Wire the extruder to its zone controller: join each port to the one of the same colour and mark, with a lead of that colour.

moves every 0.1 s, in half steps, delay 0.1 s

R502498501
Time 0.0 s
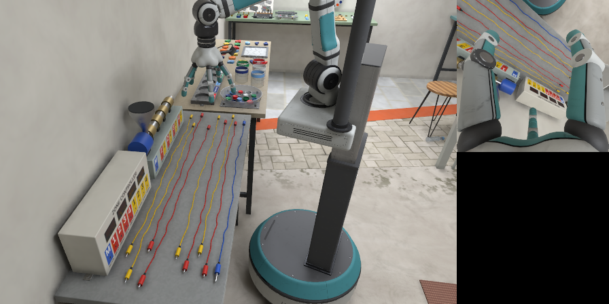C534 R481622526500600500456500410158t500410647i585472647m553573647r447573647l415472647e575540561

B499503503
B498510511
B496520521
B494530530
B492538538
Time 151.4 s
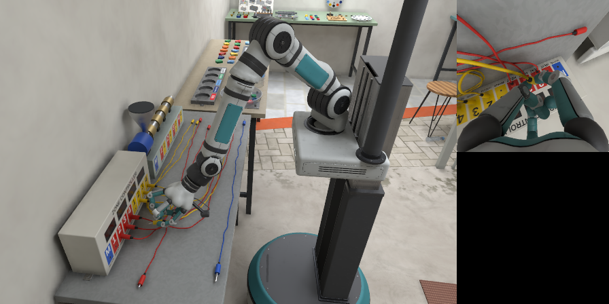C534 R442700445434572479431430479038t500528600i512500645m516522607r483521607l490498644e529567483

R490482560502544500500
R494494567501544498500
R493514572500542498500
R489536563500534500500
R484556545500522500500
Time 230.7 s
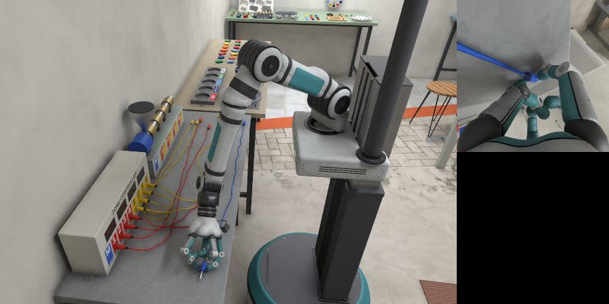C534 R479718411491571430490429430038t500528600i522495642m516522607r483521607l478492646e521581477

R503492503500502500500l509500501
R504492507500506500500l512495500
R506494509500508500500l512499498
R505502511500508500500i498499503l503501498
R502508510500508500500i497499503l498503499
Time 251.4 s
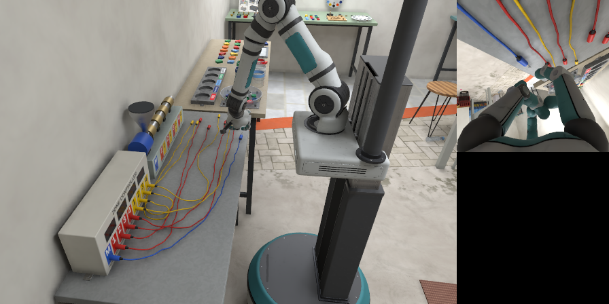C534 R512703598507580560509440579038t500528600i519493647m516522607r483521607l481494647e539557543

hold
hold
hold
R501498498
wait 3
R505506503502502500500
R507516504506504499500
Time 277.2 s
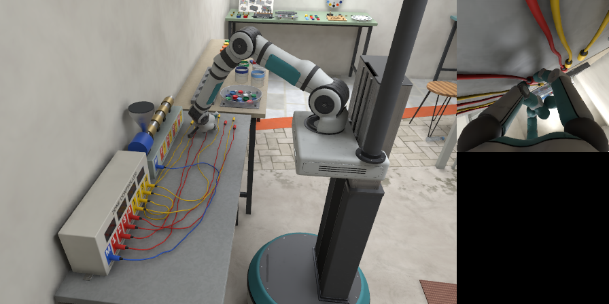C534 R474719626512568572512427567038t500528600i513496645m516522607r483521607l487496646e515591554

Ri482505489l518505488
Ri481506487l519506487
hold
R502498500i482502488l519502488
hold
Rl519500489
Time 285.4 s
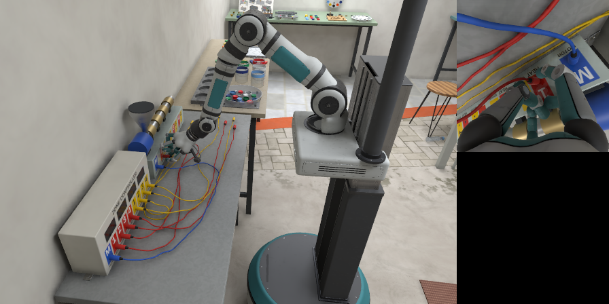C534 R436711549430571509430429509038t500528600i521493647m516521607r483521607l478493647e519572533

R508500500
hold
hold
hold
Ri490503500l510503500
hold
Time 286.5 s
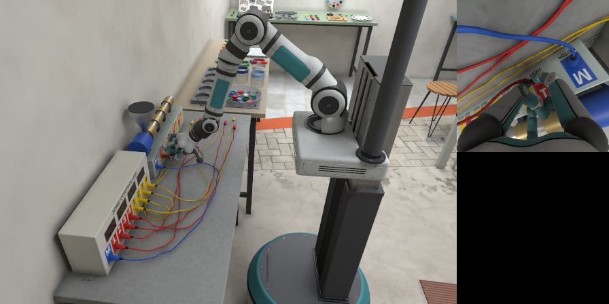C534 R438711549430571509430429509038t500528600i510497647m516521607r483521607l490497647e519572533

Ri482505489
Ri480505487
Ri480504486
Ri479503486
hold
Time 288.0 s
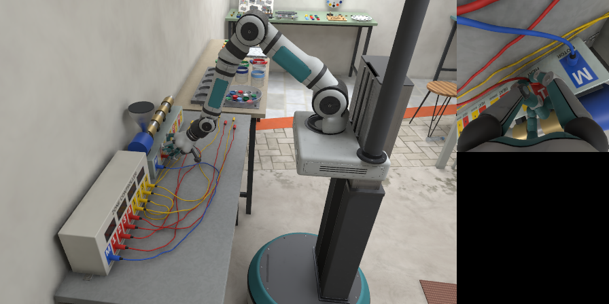C534 R435710549431572509429430509038t500528600i508492647m516521607r483521607l490491648e518573533

Ri489519490
R472496503i487520489
Ri487520489
hold
hold
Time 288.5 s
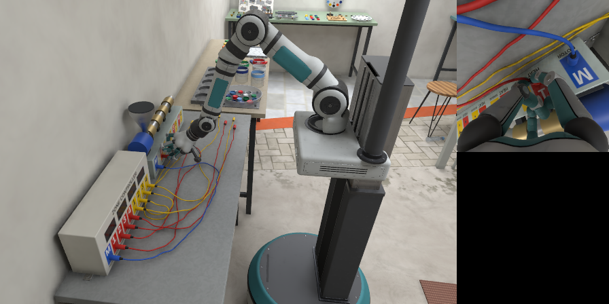C534 R436711549432572509428431509038t500528600i508495646m516521607r483521607l490493648e518573533

R476496504
R484496502
R494496501
R504496499
R506494501499500504500
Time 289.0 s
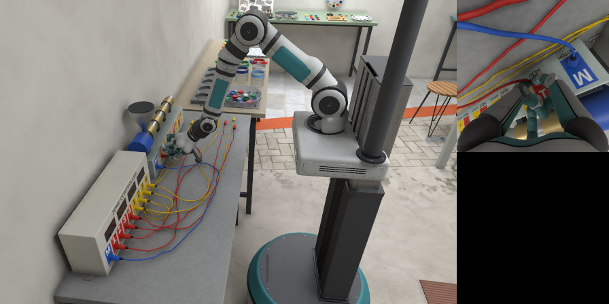C534 R437711549431572509429430509038t500528600i508502645m516521607r483521607l490498648e519572533

R506494501i493496497
Ri490489496
Ri488487495
Ri485489493
Ri482490491
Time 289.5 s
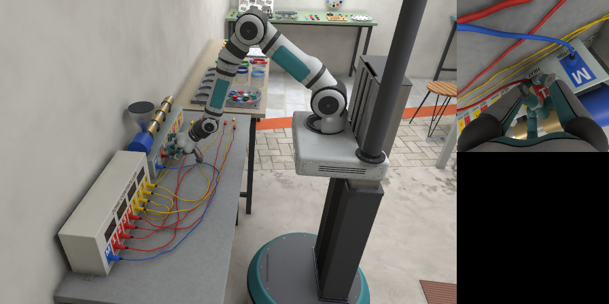C534 R437711549430570509430429509038t500528600i507498646m516521607r483521607l490497648e519572533

Ri480492488
hold
Ri510498501l495498500
Ri511501501l492496500
Ri512502501l491495500
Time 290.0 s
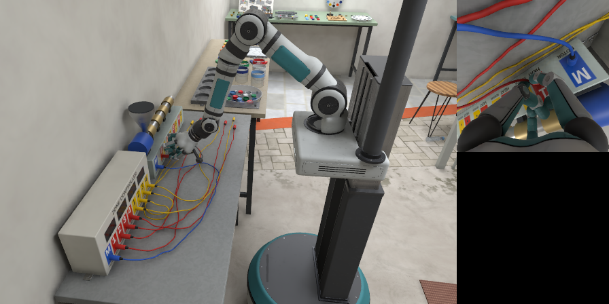C534 R438711549430571509430429509038t500528600i509495645m516521607r483521607l485496649e519572533

R504498501i511500500l494497500
Ri507498501l499500499
Ri504497501
Rl501501498
Ri500499501
hold
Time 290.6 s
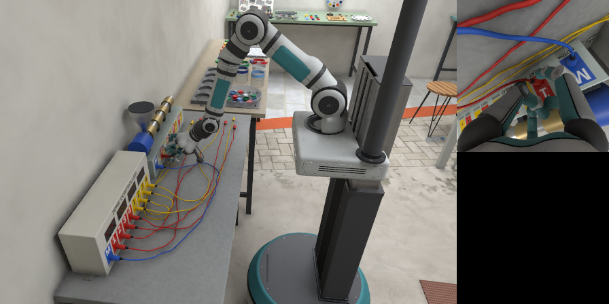C534 R438711549430571509430429509038t500528600i520494646m516521607r483521607l481494647e519572533

hold
R513490501
R526478504500504500500
R542464527500514500500
R550460552500526498500
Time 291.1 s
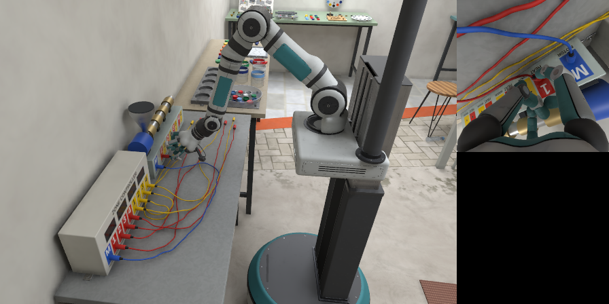C534 R443706551430571512430429512038t500528600i520493647m516521607r483521607l481494647e523567533

R539470575499536496500
R524486589499542496500
R513494596499546496500
R512496598499546496500
R512496598497546497500
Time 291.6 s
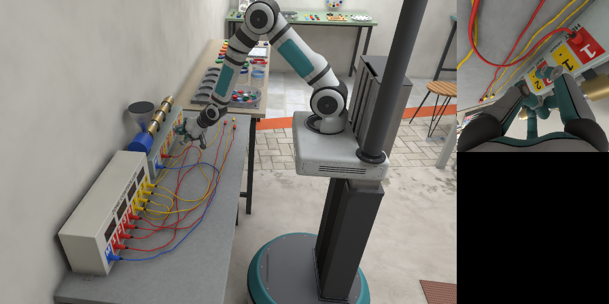C534 R450702575442573536438432539038t500528600i520493647m516521607r483521607l481494647e527564537

R512498598497546497500
R511498596499546496500
R511498594499546496500
R511500594497544497500
R511500594497544497500
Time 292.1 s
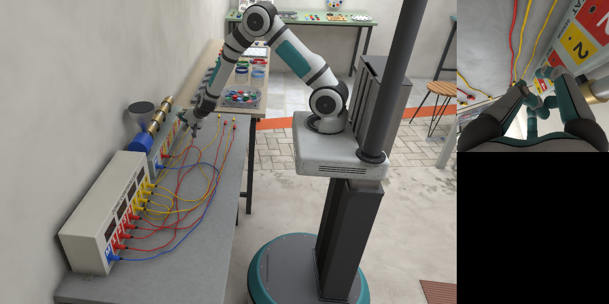C534 R453702602464576554458435564038t500528600i520493647m516521607r483521607l481494647e526569544

R511498594498544499500
R511498594498544499500
R511500596496546499500
R511500594496544499500
R510500584498540499500
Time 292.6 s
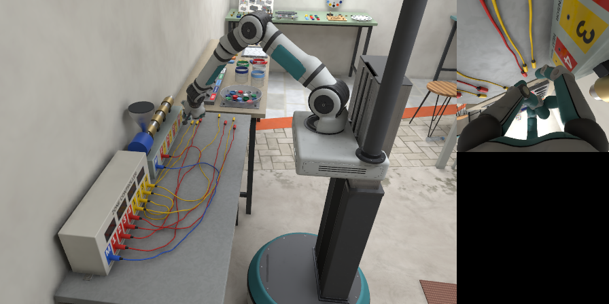C534 R456702629490579561488438578038t500528600i520493647m516521607r483521607l481494647e522579554

R509500572498536500500
R508498558498528500500
R507498546498522500500
R506498532500514500500
R503498520500508500500
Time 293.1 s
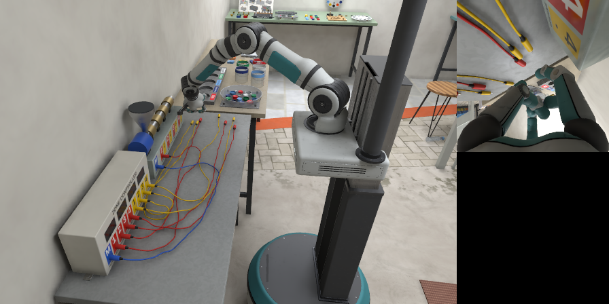C534 R458703645505580560507440580038t500528600i520493647m516521607r483521607l481494647e520590561

R502496508500504500500
R502496501
hold
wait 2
R501504506499502504500
R504510517499502511500
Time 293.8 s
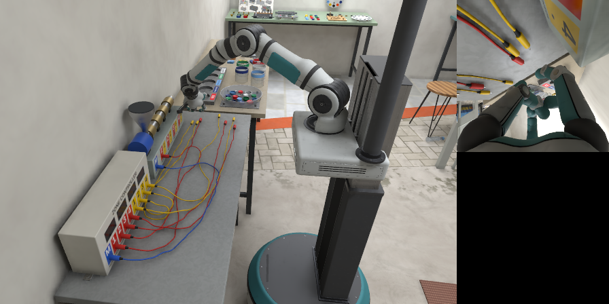C534 R458703646506580559509440580038t500528600i520493647m516521607r483521607l481494647e520591562

R506522532496502517500
R506532540493502522500
R507540535495502520500
R506540523497502513500
R502532508
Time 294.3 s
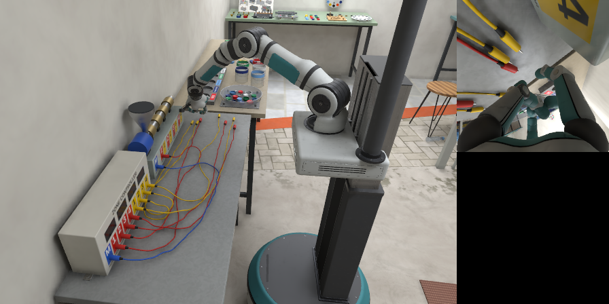C534 R459712655495583556520446582038t500528600i520493647m516521607r483521607l481494647e523597569

R501520498500500502500
R501508487500500502500
R500498482
R498496476l499498500
R498498474l499497501
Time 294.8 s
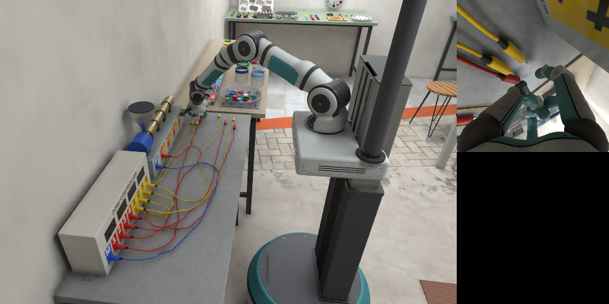C534 R458716653493583556521447582038t500528600i520493647m516521607r483521607l481495646e522597568

R500500473l499496501
R499498471
R499498469l498496501
R499498471
R499498471
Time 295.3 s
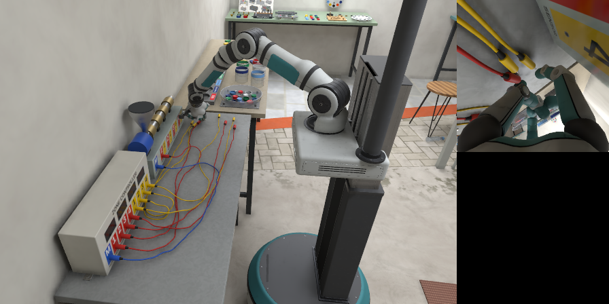C534 R457716646493583556521447582038t500528600i520493647m516521607r483521607l481493647e521594565

R499498469l499499501
R500496473l500501501
R499492478i499500500l501502500
R500482484501500498500l502504499
R502470485501498494500l502502499
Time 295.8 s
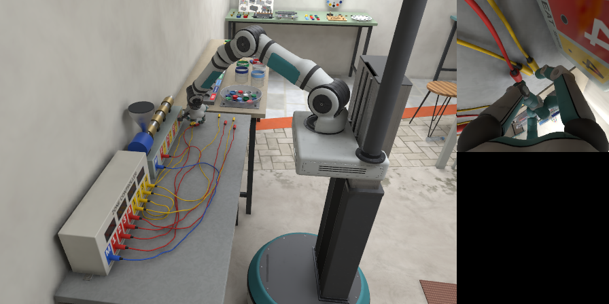C534 R457715639494583556521446582038t500528600i519494647m516521607r483521607l480493648e520590561

R504462476503498489500l501500499
R505460464504498484500
R504464460504498483500i501500500
R505468464504498484500
R505478472503498489500
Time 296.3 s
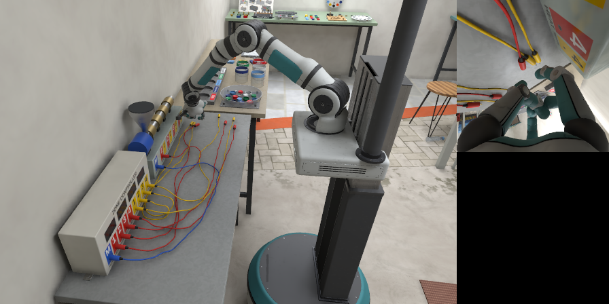C534 R458705631503581559512442580038t500528600i519494647m516521607r483521607l481494646e520584555

R504484483502500491500
R502492491501500496500
hold
hold
hold
hold
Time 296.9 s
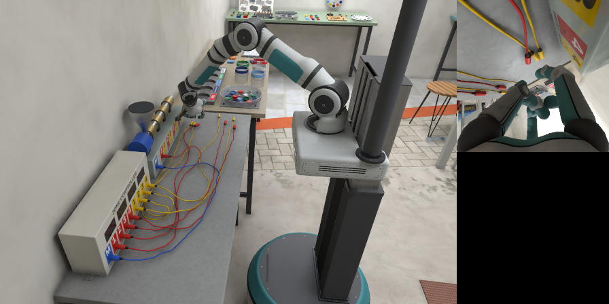C534 R458703627506580560509440579038t500528600i520494647m516521607r483521607l481494646e519583553

R506498499
R510498498
R516498498
R518498498
R514498499
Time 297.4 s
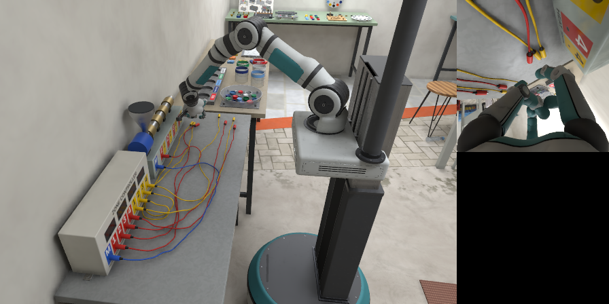C534 R460703627506580560509440579038t500528600i520494647m516521607r483521607l481494646e520581553

R510498498
R504498499
hold
hold
hold
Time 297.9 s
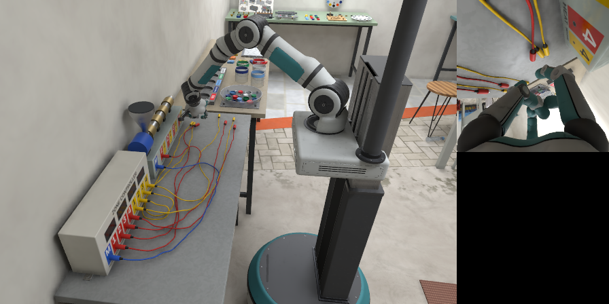C534 R462703627506580560509440579038t500528600i520494647m516521607r483521607l481494646e521581553

Ri510497499
Ri516495503
Ri523493506
Ri523492505
Ri523492502
Ri524492500
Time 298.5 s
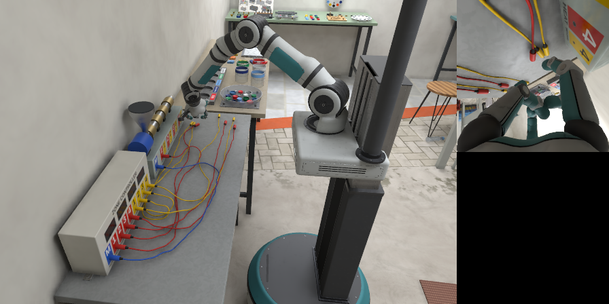C534 R462703627506580560509440579038t500528600i544486652m516521607r483521607l481494646e521581553

Ri524492498
Ri524492496
Ri523492494
Ri518494495
Ri513496496
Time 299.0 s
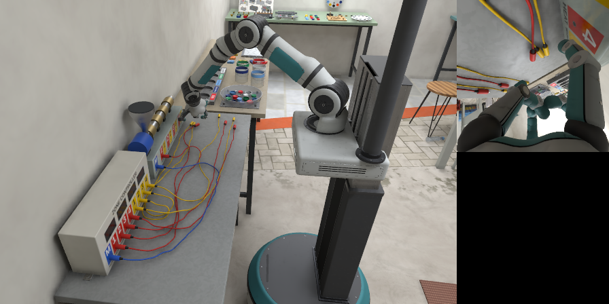C534 R462703627506580560509440579038t500528600i579474648m516521607r483521607l481494646e521581553

Ri508498498
R504498499
R511502503502500500500
R521506509506500499500
R539516517510502500500
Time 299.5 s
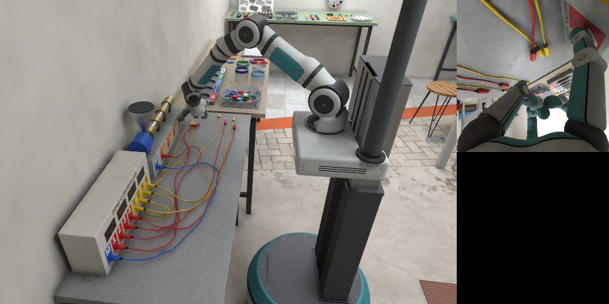C534 R463703627506580560509439579038t500528600i589471645m516521607r483521607l481494646e521581553

R550526521512502499500
R546536520512502497500
R534540514508502498500
R522536507
R515524502502500501500
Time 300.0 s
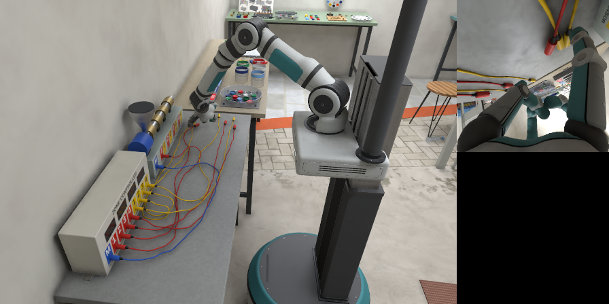C534 R474712633509574567509432573038t500528600i589471645m516521607r483521607l481494646e520585557

R516510500
R522502499
R529498499i499499500
R531498501i499499499
R531498501i498499499
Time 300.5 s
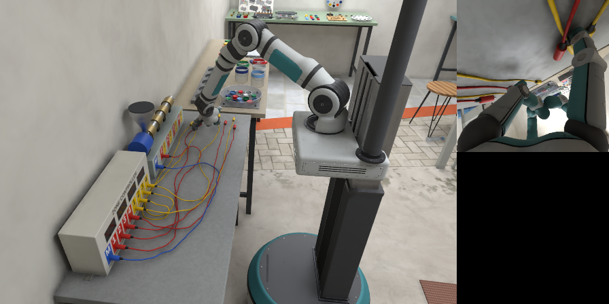C534 R478715633508573568509432573038t500528600i590471645m516521607r483521607l481494646e521585558

R531500499i499500500
R531498499i501500500
R529496499i501500501
R518488500i499501502
R506478499500502498500
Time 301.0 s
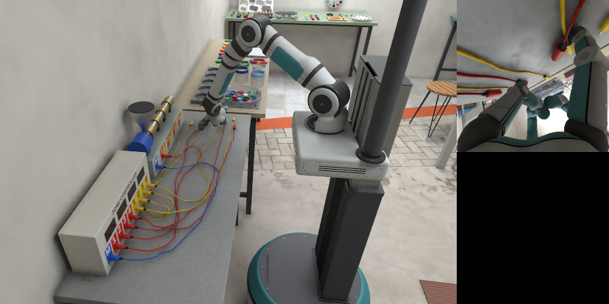C534 R487714633508573568509432573038t500528600i591471644m516521607r483521607l481494646e525581559

R486472495498506499500
R468472494496510501500i499500500
R456474490496514501500i500500499
R452476489494518501500
R447478486492520502500
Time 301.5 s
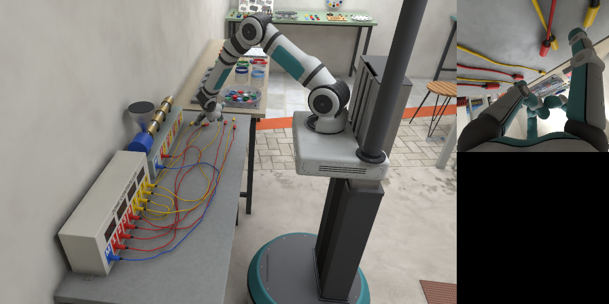C534 R480708631514575565516434573038t500528600i588472645m516521607r483521607l481494646e523580556

R443478487492520502500
R448482488494518501500
R454484489495516503500
R467488492495512503500
R480490495496506501500
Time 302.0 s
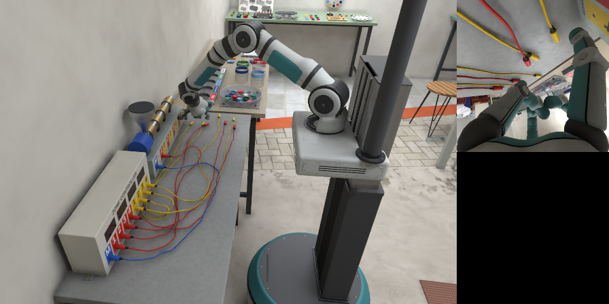C534 R465703628523579556530439573038t500528600i589471645m516521607r483521607l481494646e518586554

R493496498
hold
R502498500
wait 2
Ri492502502
Ri477507507
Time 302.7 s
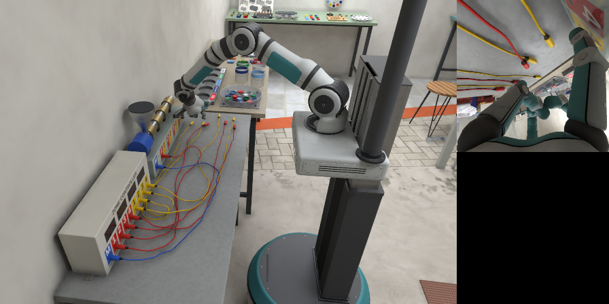C534 R464702627524580555531440574038t500528600i589471645m516521607r483521607l481494646e517587554

Ri476508507
Ri476508505
Ri476508502
Ri476508500
Ri476508498
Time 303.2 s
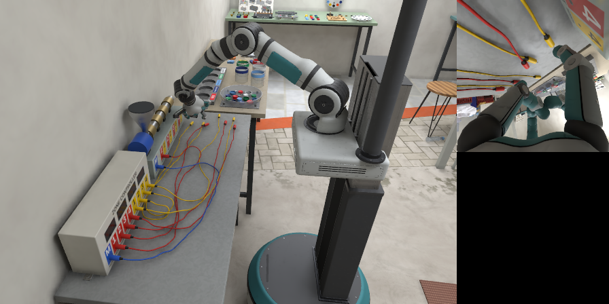C534 R464702627524580555531440574038t500528600i555482652m516521607r483521607l481494646e517587554

Ri478507497
Ri480506496
Ri482506496
hold
hold
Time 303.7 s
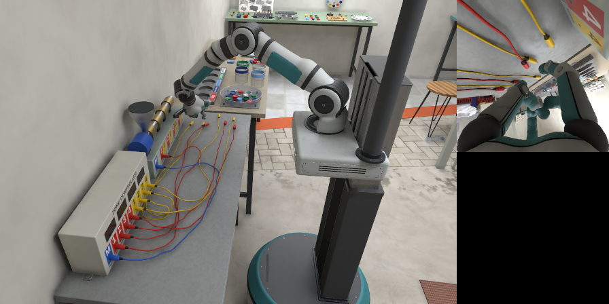C534 R464702627524580555531440574038t500528600i524492648m516521607r483521607l481494646e517587554

R506502501496504499500
R511506501489510499500
R517514504479514499500
R522520505471518499500
R526530506465520500500
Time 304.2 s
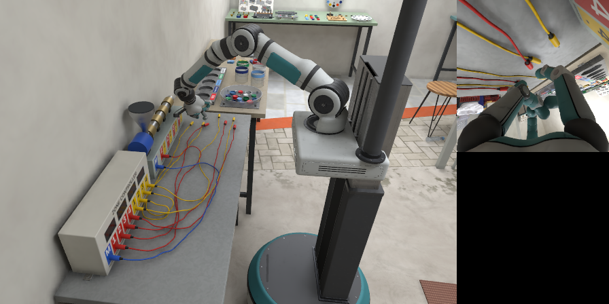C534 R466705628529585543537448577038t500528600i520494647m516521607r483521607l481494646e518591559

R526534504466520502500
R519536503478512503500
R511534501492504502500
R507522502498502500500
R508508508
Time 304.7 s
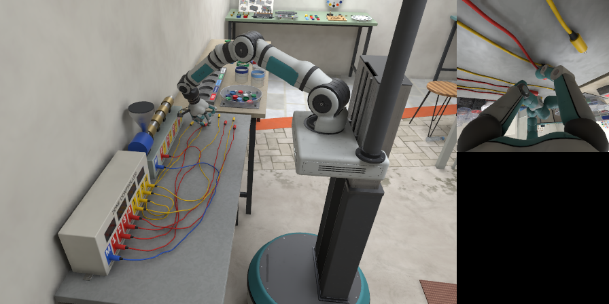C534 R471715628532592522546465581038t500528600i519494647m516521607r483521607l481494646e519599565

R514500515
R519500518
R519498520i503499501
R515494517i504499502
R506482509504498499500i505499503
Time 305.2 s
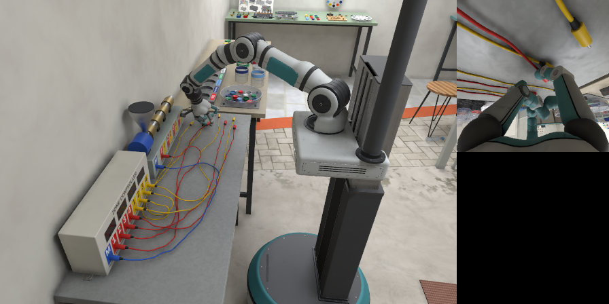C534 R474715633532592521547465581038t500528600i519494646m516522607r483521607l481494646e521599568

R496470501510496500500
R487460497522490499500i500501500
R483458498533484498500i498501498
R483462498535484500500i497501498
R485470499529486501500
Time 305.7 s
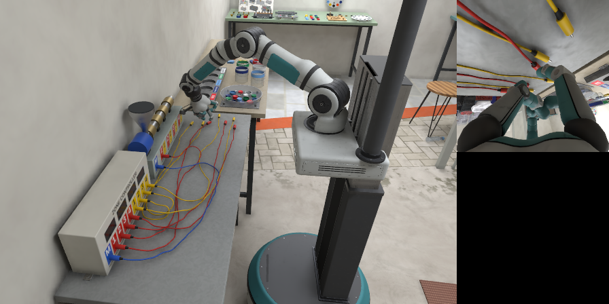C534 R472707634529586541539450577038t500528600i521494647m516522607r483521607l481494646e520590561

R490478500521488501500
R494486499513492501500
hold
R502498500502500500500
R502498500
